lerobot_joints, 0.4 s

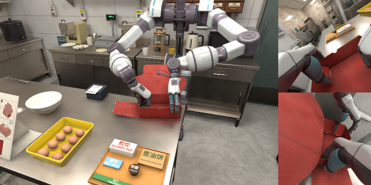R joints 71 32 -59 79 83 -79 -50, 708 -113 821, -13 -17 -98, 2 99 -17, 0, tips 15 44 154, 31 56 151, 6 67 151. L joints 94 35 -101 105 26 -82 100, 737 89 868, 14 9 -99, -94 -29 -15, 71, tips 23 -19 156, 29 -107 156, 6 -113 155. Torso joints 504. Base. Camera 1638 207 1464, -82 -30 -49, -33 94 -2
{"right_j1.pos": 71.0, "right_j2.pos": 31.7, "right_j3.pos": -58.7, "right_j4.pos": 78.9, "right_j5.pos": 82.6, "right_j6.pos": -79.4, "right_j7.pos": -50.4, "right_grip.pos": 0, "right_thumb_x.pos": 15.5, "right_thumb_y.pos": 43.9, "right_thumb_z.pos": 153.5, "right_index_x.pos": 30.9, "right_index_y.pos": 56.1, "right_index_z.pos": 150.5, "right_middle_x.pos": 5.6, "right_middle_y.pos": 66.7, "right_middle_z.pos": 151.2, "left_j1.pos": 94.0, "left_j2.pos": 34.5, "left_j3.pos": -100.9, "left_j4.pos": 105.0, "left_j5.pos": 25.6, "left_j6.pos": -82.4, "left_j7.pos": 100.3, "left_grip.pos": 60, "left_thumb_x.pos": 22.9, "left_thumb_y.pos": -18.5, "left_thumb_z.pos": 156.2, "left_index_x.pos": 29.1, "left_index_y.pos": -107.0, "left_index_z.pos": 156.5, "left_middle_x.pos": 5.8, "left_middle_y.pos": -112.9, "left_middle_z.pos": 154.7, "t1.pos": 504.5, "forward.pos": 0.0, "left.pos": 0.0, "turn_left.pos": 0.0}

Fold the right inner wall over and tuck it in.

{"right_j1.pos": 70.6, "right_j2.pos": 31.3, "right_j3.pos": -59.0, "right_j4.pos": 77.3, "right_j5.pos": 82.5, "right_j6.pos": -79.2, "right_j7.pos": -50.7, "right_grip.pos": 0, "right_thumb_x.pos": 24.1, "right_thumb_y.pos": 77.2, "right_thumb_z.pos": 140.8, "right_index_x.pos": 29.4, "right_index_y.pos": 48.6, "right_index_z.pos": 146.6, "right_middle_x.pos": 6.0, "right_middle_y.pos": 59.2, "right_middle_z.pos": 149.9, "left_j1.pos": 93.6, "left_j2.pos": 34.5, "left_j3.pos": -101.2, "left_j4.pos": 106.0, "left_j5.pos": 23.6, "left_j6.pos": -83.1, "left_j7.pos": 101.2, "left_grip.pos": 27, "left_thumb_x.pos": 23.1, "left_thumb_y.pos": -44.1, "left_thumb_z.pos": 149.6, "left_index_x.pos": 29.1, "left_index_y.pos": -78.1, "left_index_z.pos": 151.7, "left_middle_x.pos": 5.8, "left_middle_y.pos": -89.8, "left_middle_z.pos": 152.7, "t1.pos": 503.3, "forward.pos": -0.2, "left.pos": 0.1, "turn_left.pos": 0.0}
